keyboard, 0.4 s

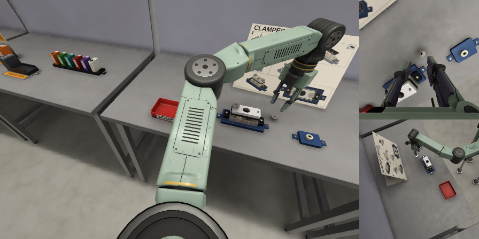R 393 403 465, 0 100 0, 58 0 -82, 38. Camera 497, 0 73 68, 100 0 0

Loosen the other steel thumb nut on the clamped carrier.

> a47 r13 e48
